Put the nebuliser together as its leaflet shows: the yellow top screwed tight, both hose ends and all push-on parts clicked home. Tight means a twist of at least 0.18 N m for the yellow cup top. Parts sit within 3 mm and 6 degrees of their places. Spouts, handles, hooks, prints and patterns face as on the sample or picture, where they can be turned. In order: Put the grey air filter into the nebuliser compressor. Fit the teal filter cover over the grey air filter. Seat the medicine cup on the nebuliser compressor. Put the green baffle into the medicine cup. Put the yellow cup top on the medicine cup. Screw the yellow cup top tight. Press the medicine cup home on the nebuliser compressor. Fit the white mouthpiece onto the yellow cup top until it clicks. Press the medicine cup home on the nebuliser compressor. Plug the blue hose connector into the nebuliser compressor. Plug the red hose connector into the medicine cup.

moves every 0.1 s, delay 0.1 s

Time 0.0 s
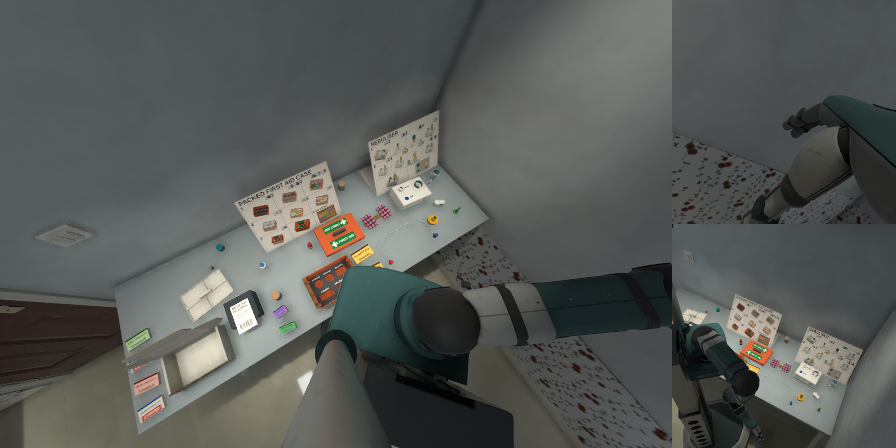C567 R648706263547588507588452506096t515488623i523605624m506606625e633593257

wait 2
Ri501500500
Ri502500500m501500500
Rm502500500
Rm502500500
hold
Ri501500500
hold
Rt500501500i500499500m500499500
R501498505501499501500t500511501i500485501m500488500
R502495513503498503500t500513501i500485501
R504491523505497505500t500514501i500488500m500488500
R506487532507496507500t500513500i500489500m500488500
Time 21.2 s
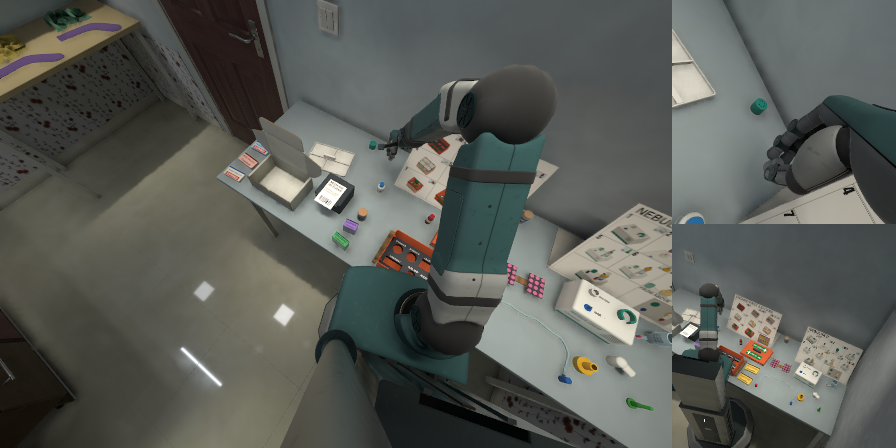C567 R555670393499600497506503600006t515535624i523554625m506559625e553550308

R544500466499509500500
R543500467499509500500
R543500467499510500500
R544500466500510500500
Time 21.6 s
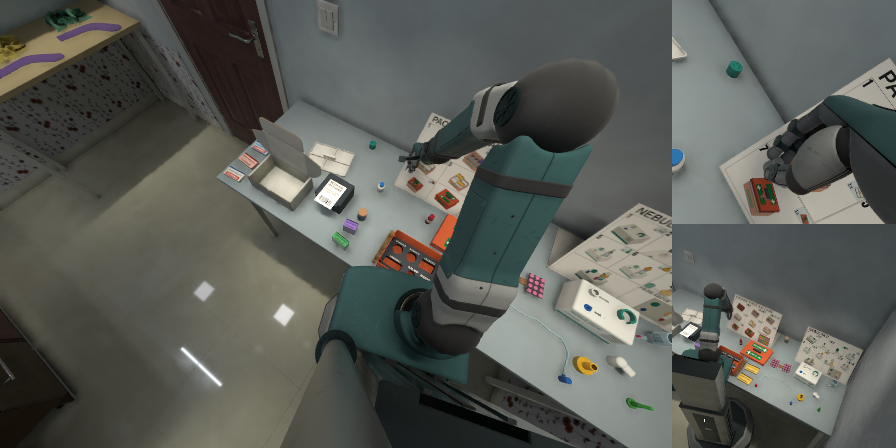C567 R573669378499600496520504598006t515535624i523554625m506559625e560545301

R544500465500511500500
R544500466500511500500
R544500466499512500500
R544500466499512500500
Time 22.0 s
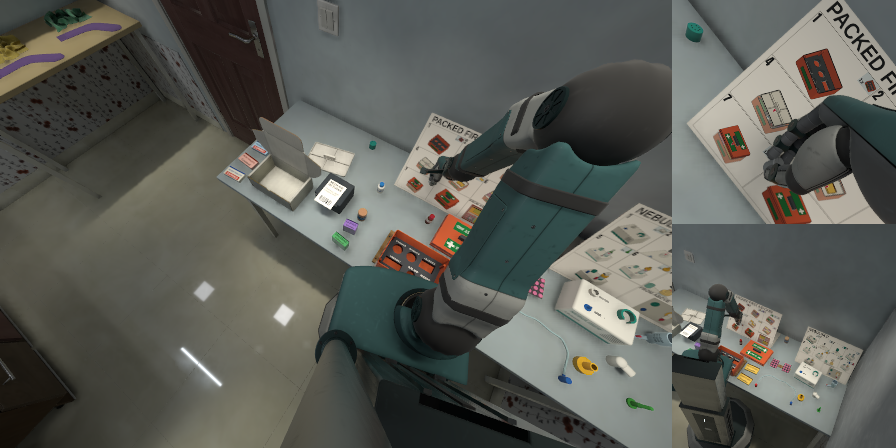C567 R591670363498600497537504593006t515535624i523554625m506559625e567541295

R544500465500512500500
R544500465500512499500
R544500466500513500500
R544501465499513500500
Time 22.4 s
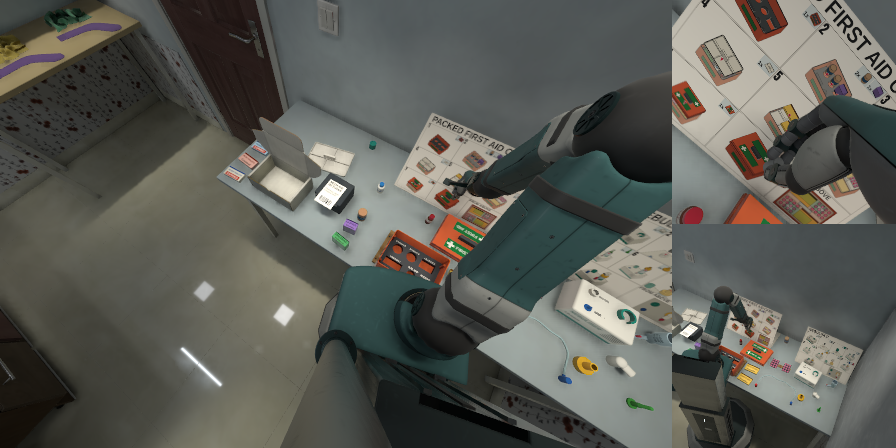C567 R609669349498600497553504584006t515535624i523554625m506559625e574539288

R544500465499513500500
R544500465500513499500
R544500464500513499500
R544500464499513500500
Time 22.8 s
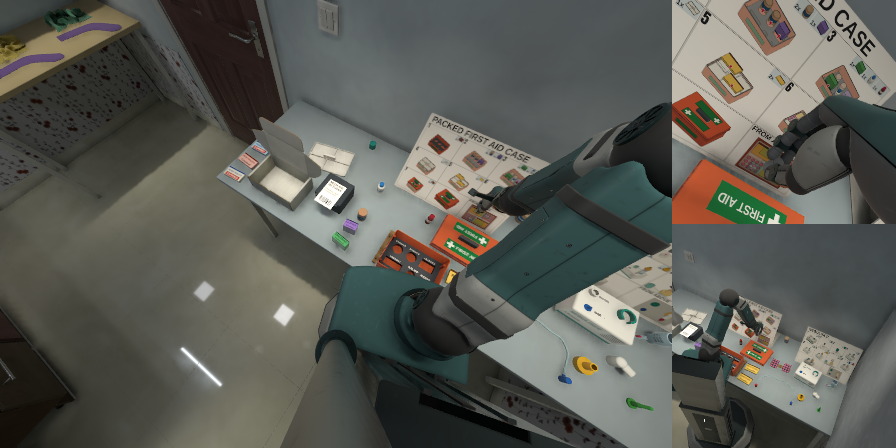C567 R627670334497600498569504572006t515535624i523554625m506559625e581539282

R544500464499513500500
R545500464500513499500
R544500464500513499500
R544500464500512500500
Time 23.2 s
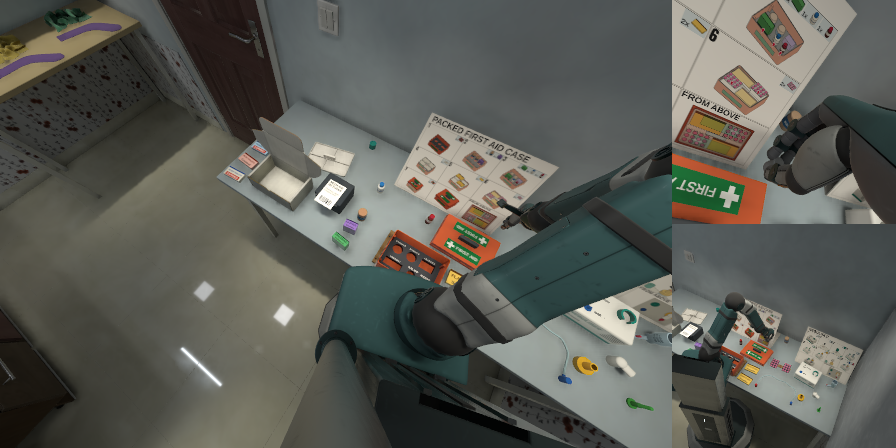C567 R645670320496600498582504557006t515535624i523554625m506559625e588540276

R544500464499512500500
R543500464500511500500
R543500464500511499500
R543500464500510499500
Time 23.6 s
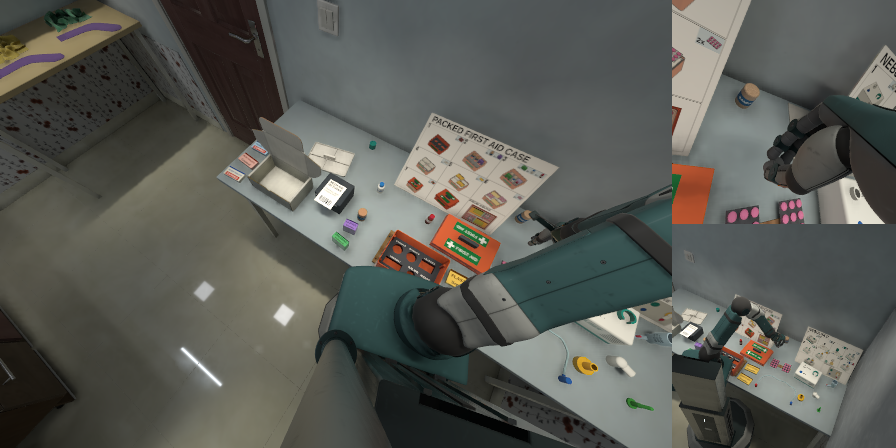C567 R663670305496600499591504542006t515535624i523554625m506559625e595542271

R543500464500510499500
R542500464500510500500
R542500464500509500500
R541500464499508500500
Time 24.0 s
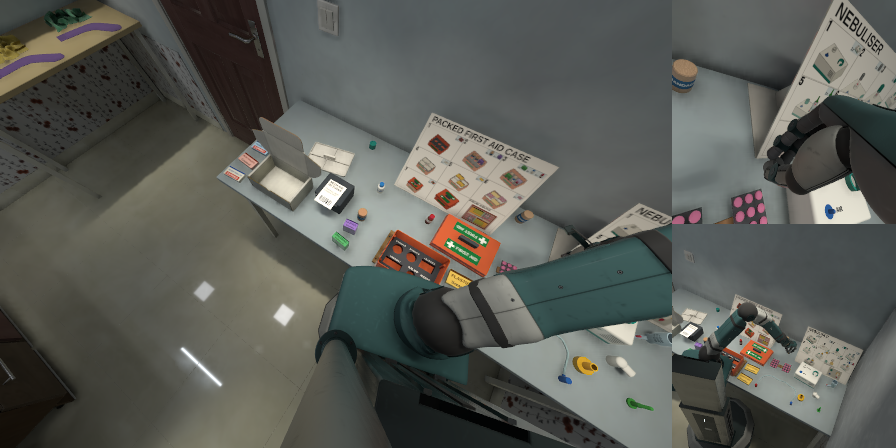C567 R681670291495600499596505527006t515535624i523554625m506559625e603546265

R542500464500508499500
R541500464500508499500
R538503466500507500500t500512496i499495498m500492496
R532506471500506499500
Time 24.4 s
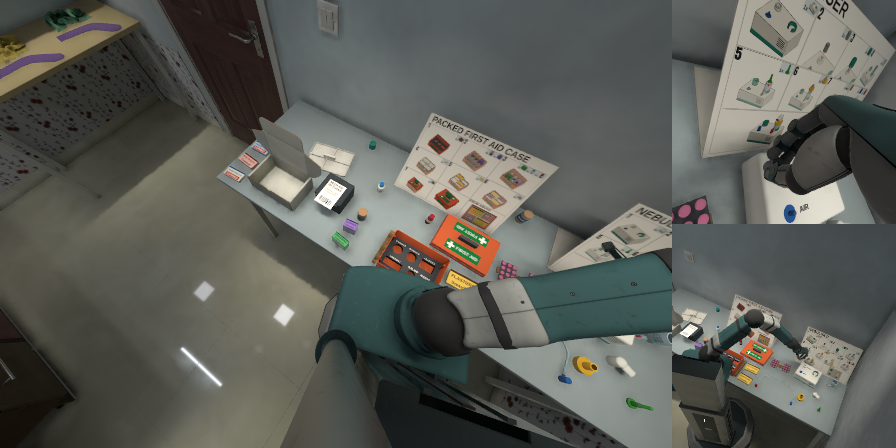C567 R699670276495600499599505515006t515535624i523554625m506559625e611552259

R520511481500504499500
R508515491
R502511497
hold
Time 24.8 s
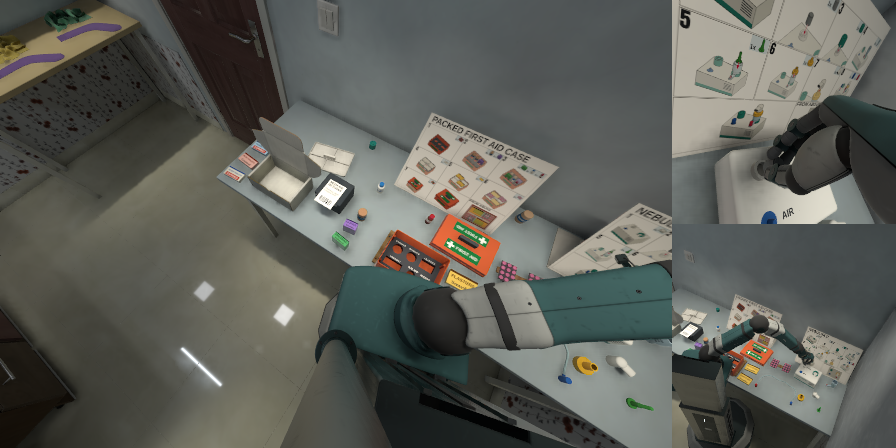C567 R706675269495600500599505511006t515535624i524554625m506559625e618559256

hold
hold
hold
R500500501499499499500
R500500501499498499500
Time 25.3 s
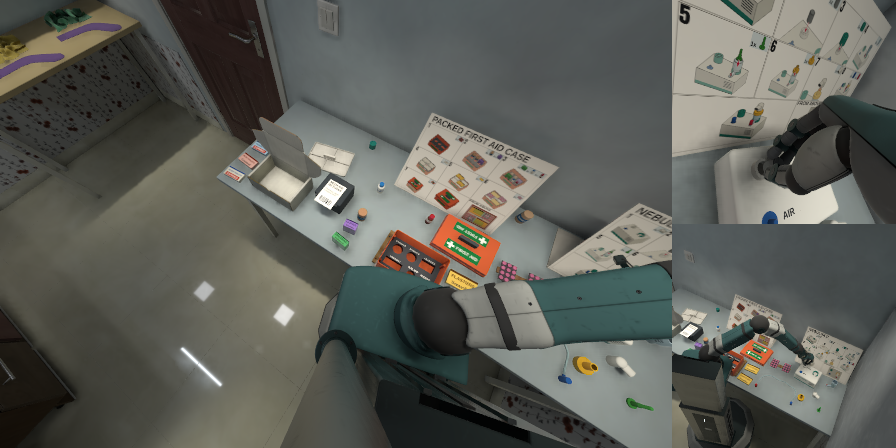C567 R706675269496600500599504511006t515535624i524554625m506559625e618559256

hold
R499500500499499499500
R499500500499498499500
R500500500499498499500
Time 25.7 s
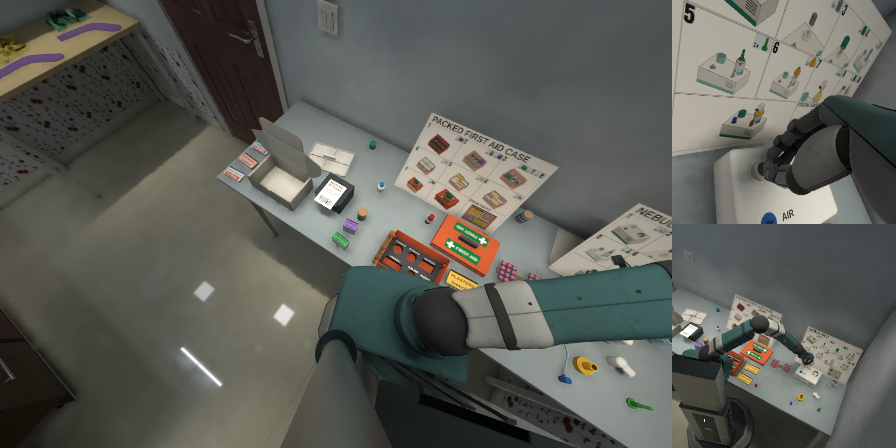C567 R706675269497600498599503513006t515535624i524554625m506559625e618559256

R500500501
R500500501499499499500
R500499500499498499500
hold
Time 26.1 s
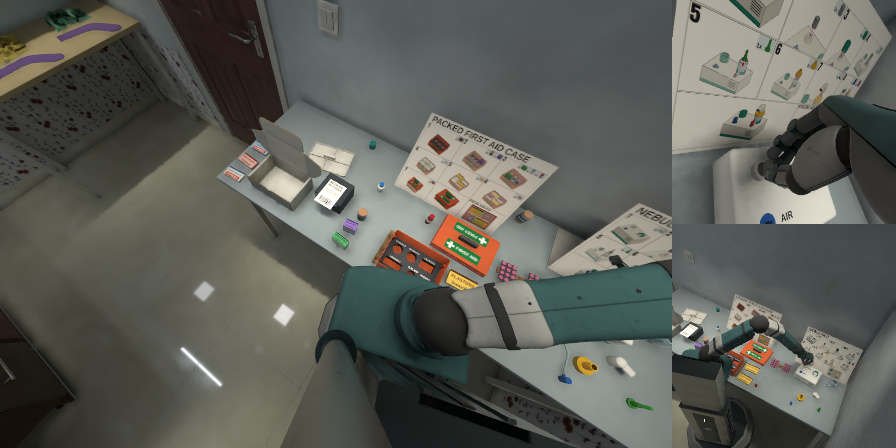C567 R706675269499600497599502515006t515535624i524554625m506559625e618559256

R500500500499499500500
R500501501499498499500
R499500501499498499500
R499500500499499499500
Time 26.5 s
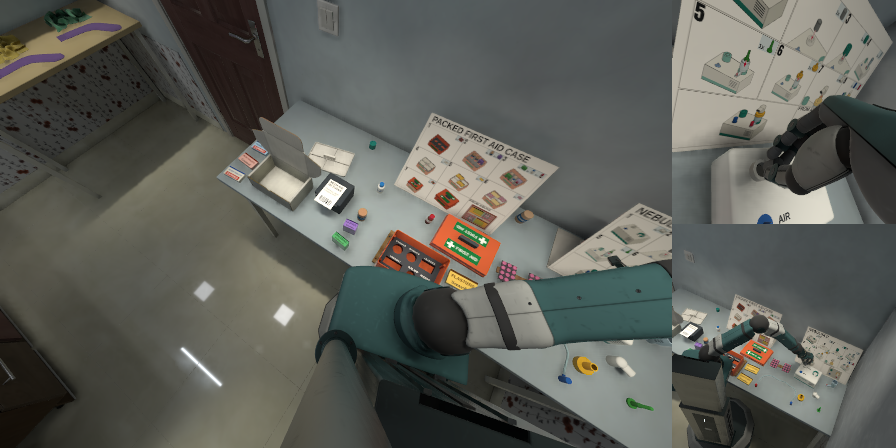C567 R706675270500600495598501518006t515535624i524554625m506559625e618559256

R500500500499499499500
R500501500499499499500
R500502500499499499500
R500503500499499500500
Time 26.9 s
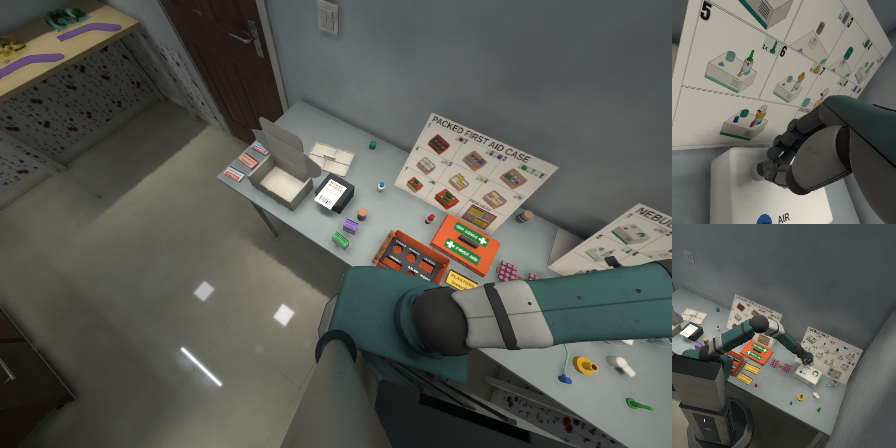C567 R706676270501600494598500520006t515535624i524554625m506559625e618559256

R500505500
R500506500
R500505500
R500504500
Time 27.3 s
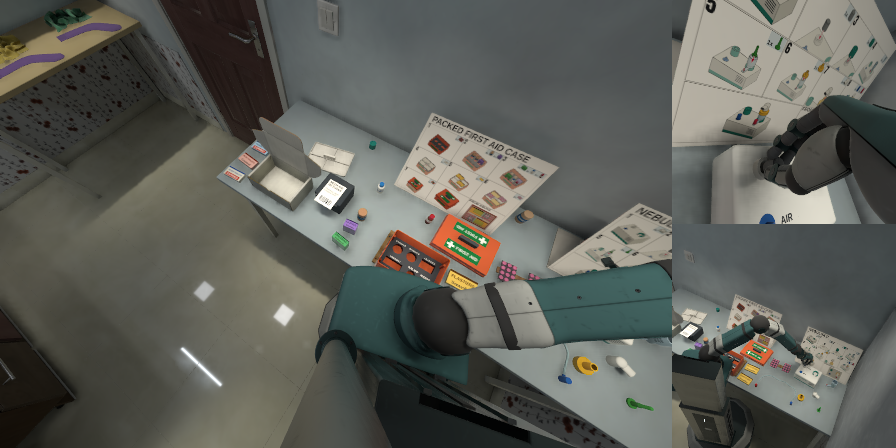C567 R706678269501600493598500521006t515535624i524554625m506559625e619560257

hold
hold
hold
R500502500
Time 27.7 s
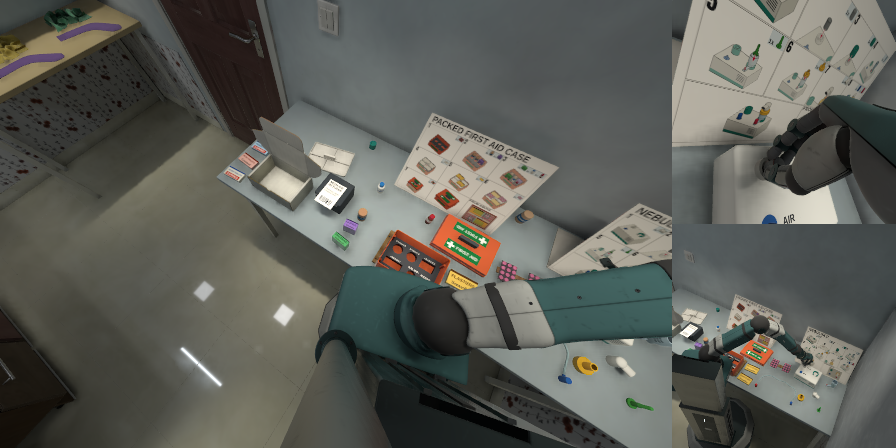C567 R707678269502600493598500521006t515535624i524554625m506558625e619561257

R500500500
R500499501501501501500
R500499501502502501500
R499499501502502501500
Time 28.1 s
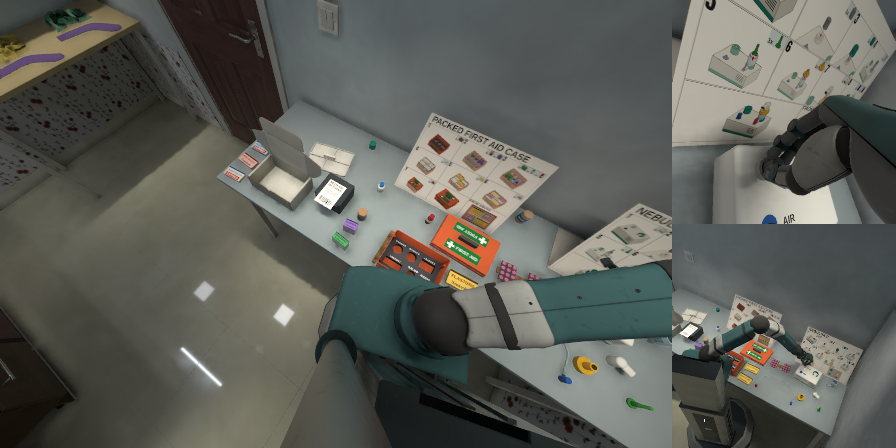C567 R706678269501600494598500520007t515535624i524554625m506558625e619560257

R499499500502502501500
R500500500501502501500
R500500500501502501500
R500500500502503502500
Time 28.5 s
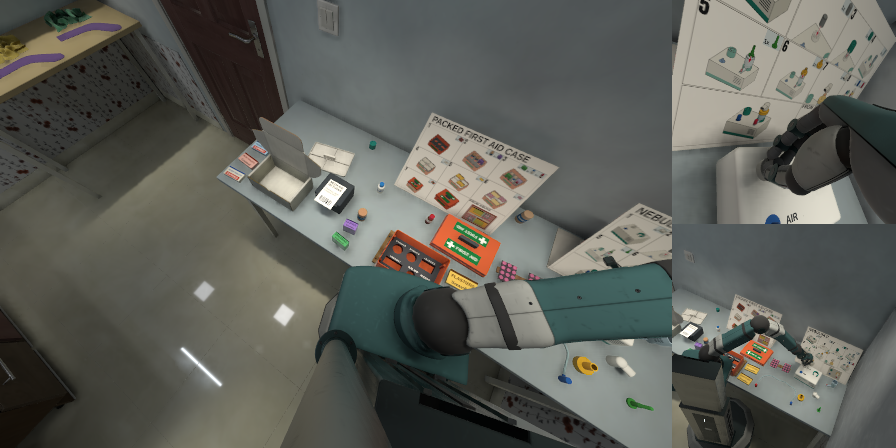C567 R706678270499600496599501517007t515535624i524554625m506558625e619560256

Rt501513496i499496499
R500500500501502501500
R500500500501502501500
R500500500501502501500
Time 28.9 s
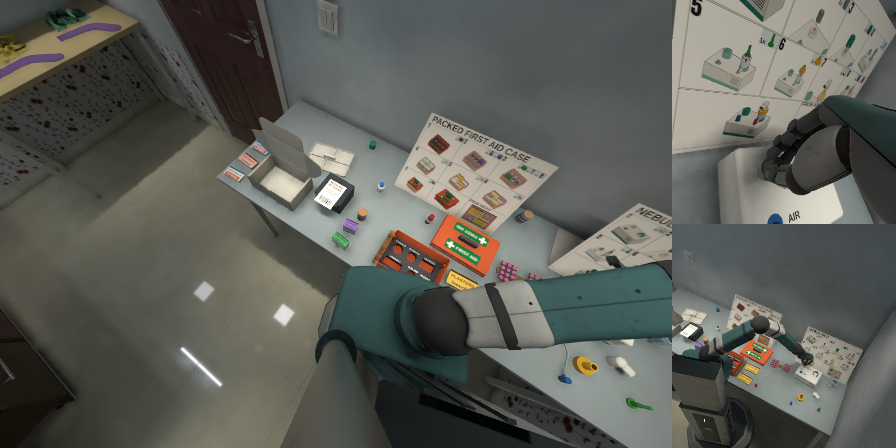C567 R706678270497600498599503513007t515535624i524555625m506559625e619561256

R500500500501502501500
hold
R499500501
hold
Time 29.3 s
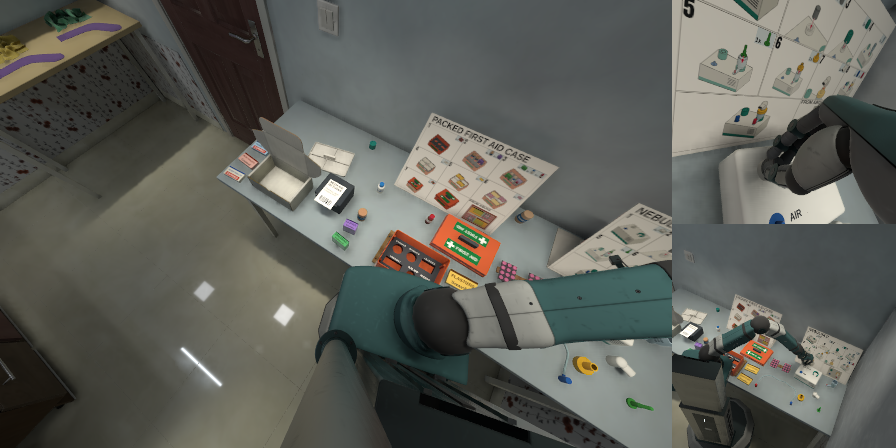C567 R706678270496600500599504511007t515535624i524555626m506559625e619561256

hold
R500502500
R500503500
R500505500
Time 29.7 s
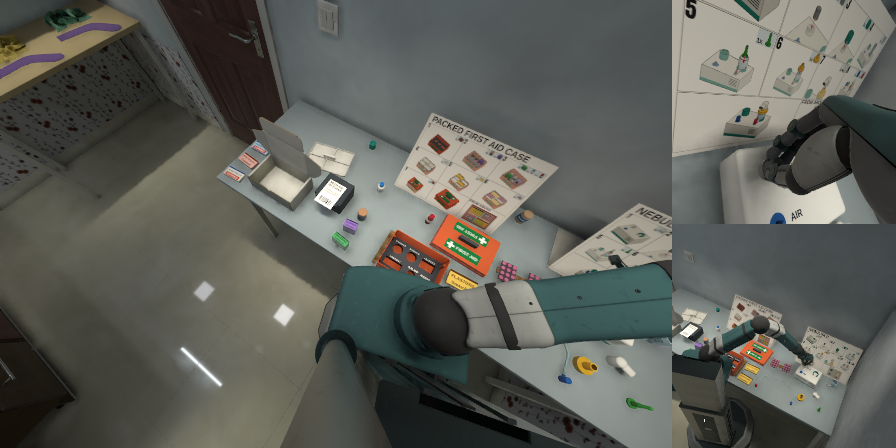C567 R706678270496600500599504511007t515535624i524554626m506559625e619561256

R500507501
R500500500
hold
hold
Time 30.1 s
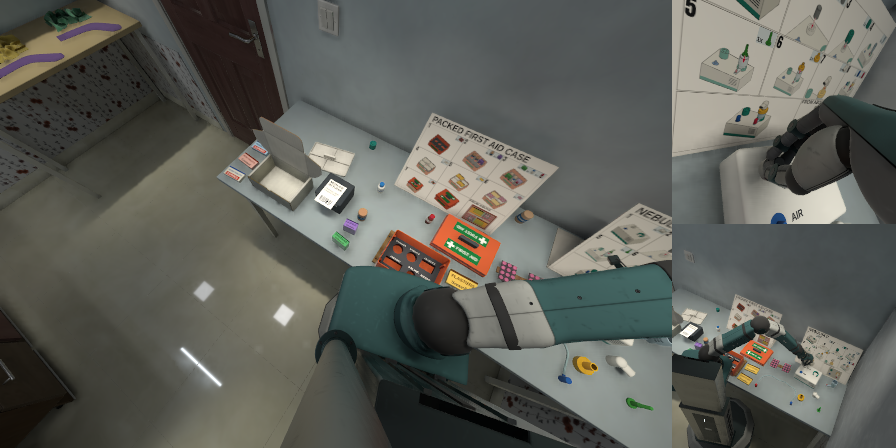C567 R706678270496600500599504511006t515535624i524554625m506558624e619561256

hold
hold
hold
R501499499
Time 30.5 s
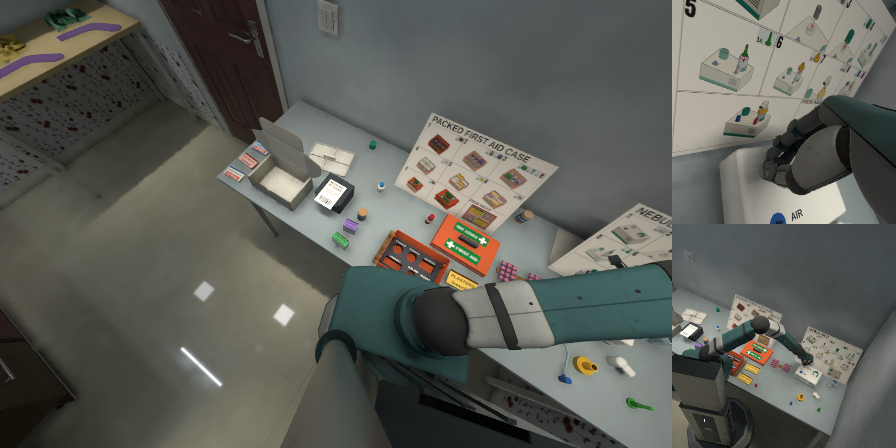C567 R706678270496600500599504511006t516535624i524554625m506558624e619561256

R502498498
hold
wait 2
R500501500
R500502499
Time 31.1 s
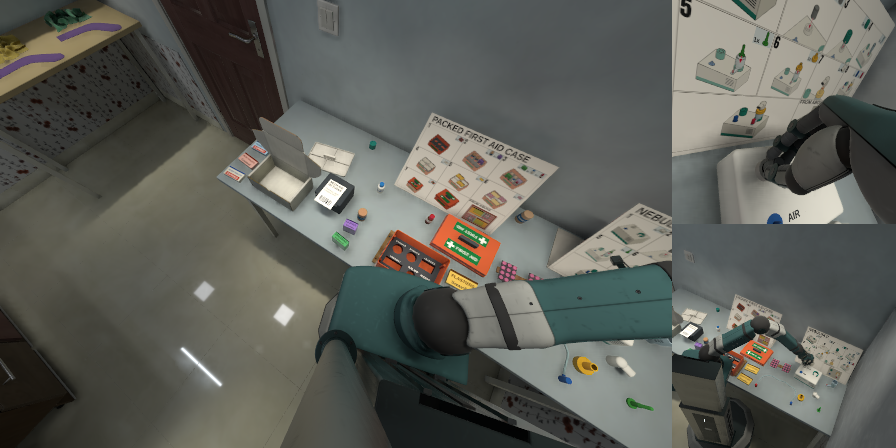C567 R707677269496600500599504511006t516535624i524554625m506558624e619561256

R501504499
R500505500
R500505500
R500505500
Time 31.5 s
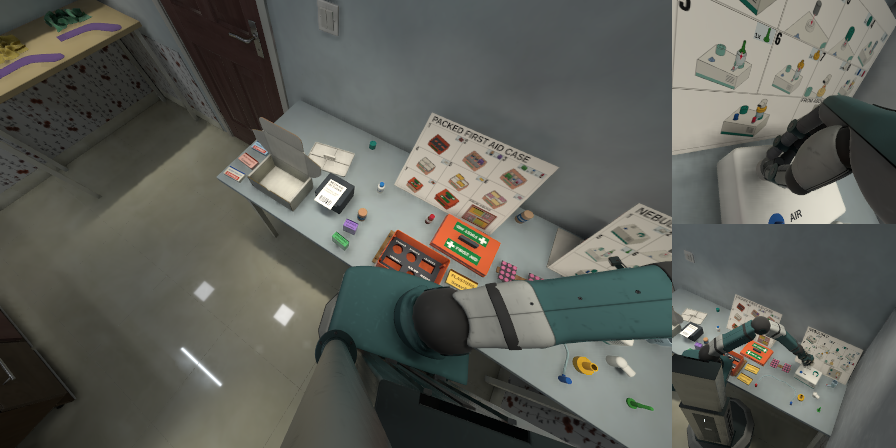C567 R707679269496600499599504511006t516535624i524554625m506558624e620562256

R500504500
hold
hold
Rt500507498i500498499m500497499
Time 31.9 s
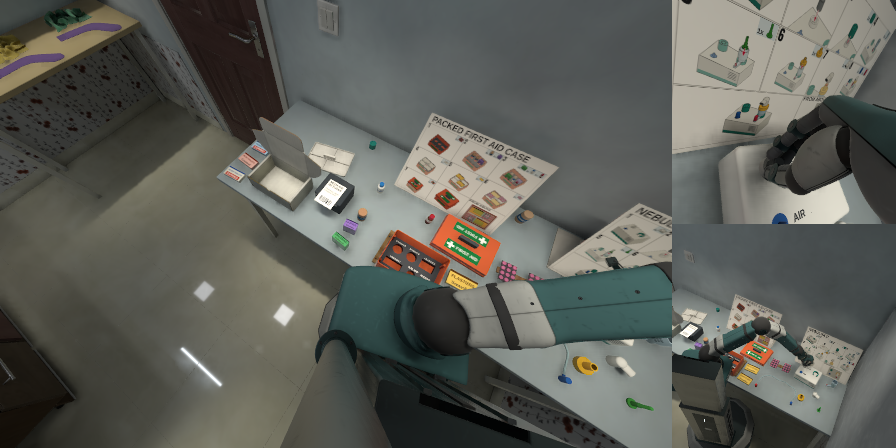C567 R707680269496600499599504511006t516535624i524554625m506558624e620563256

Rt500499500i500499500m500499500
Rt500498500i500502500m500502500
Rt500496500i500505500m500504500
Rt500491500i501514500m500511500
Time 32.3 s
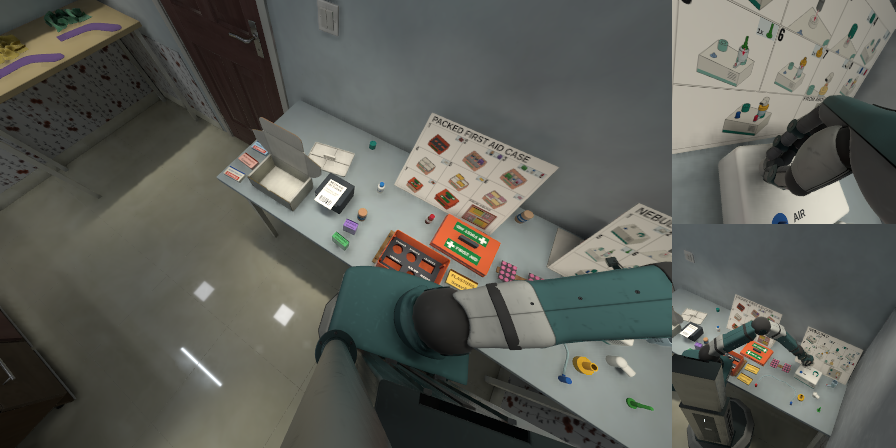C567 R707680269496600499599504511009t515532625i524554625m506559625e620563256

Rt500481500i500523500m500520500
Rt500486500i499521500m500514501
Ri499511500m500507500
Ri500503500
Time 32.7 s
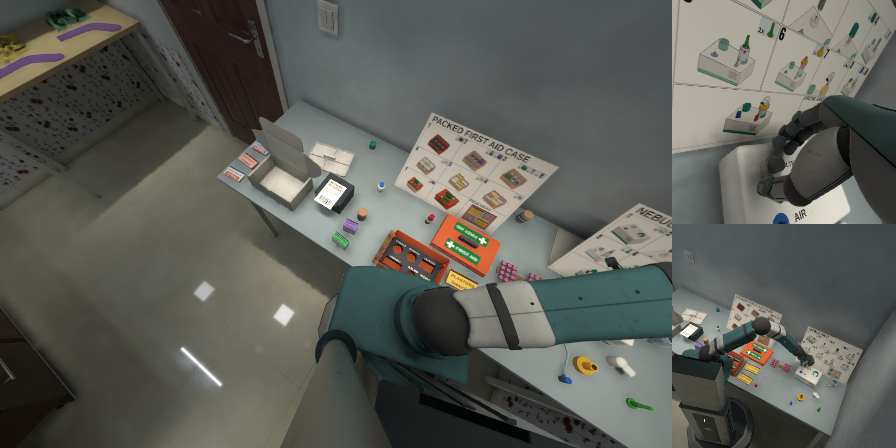C567 R707681269496600499599504511044t515517625i524575625m506577625e620563256

hold
Ri500499500
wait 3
R500495500
R500486500
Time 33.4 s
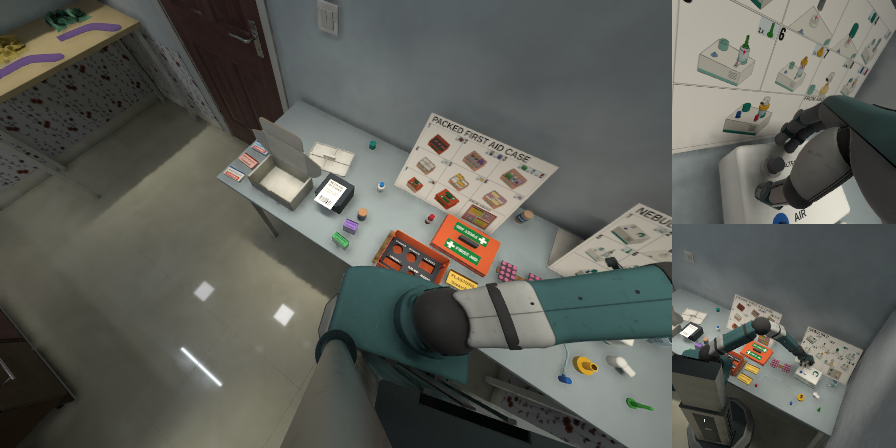C567 R707680269496600499599504511048t515515625i524578625m506578625e620563256

R500473500
R500461500
R500452500
R500448500
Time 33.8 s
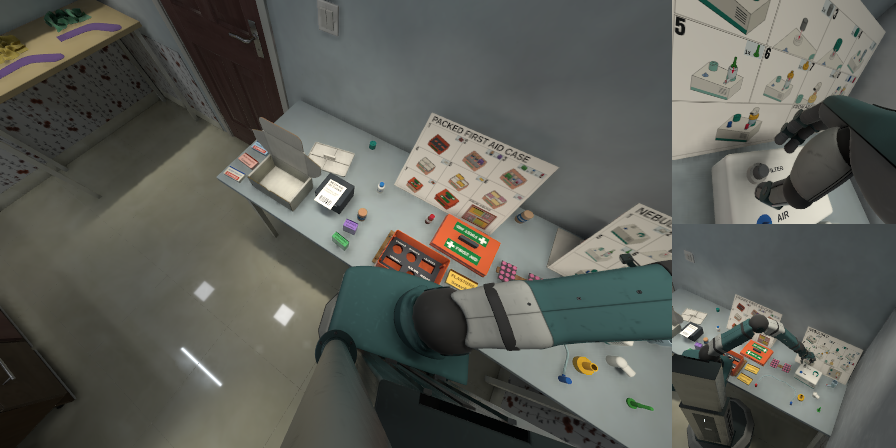C567 R707670269496600499599504511048t515515625i524578625m506578625e616557256

R500446500
R500446500
R499446501
R498447502500499500500
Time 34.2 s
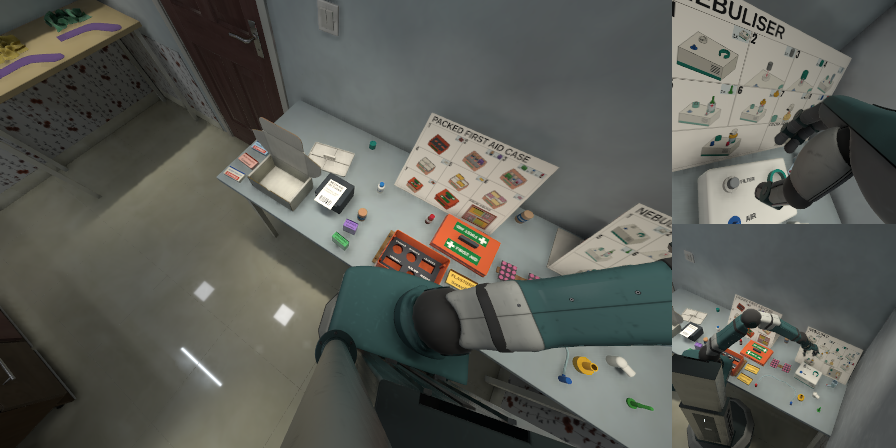C567 R707647269496600499599504511048t515515625i524578625m506578625e606546255

R493449508500498500500
R485453516500497500500
R476465524500495500500
R468479532500493500500
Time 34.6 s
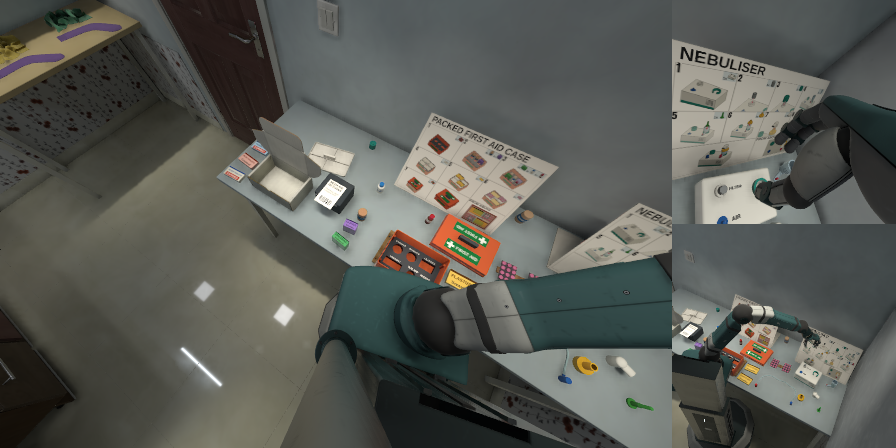C567 R703624273497600499599503514048t515515625i524578625m506578625e595539255

R464489537500492500500
R462496539500491500500
R462499540500490500500
R462500541500490500500
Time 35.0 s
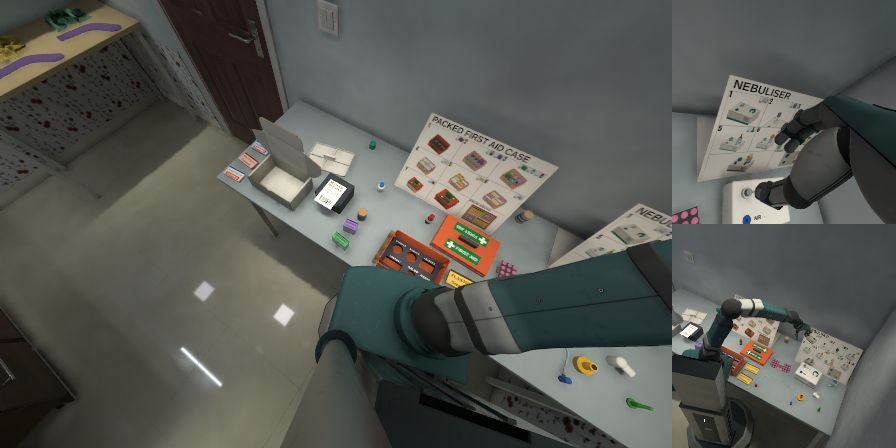C567 R688618287498600499597503525048t515515625i524578625m506578625e583533257

R462501541501490500500
R461501541501490500500
R461500541500489500500
R461500541500489501500
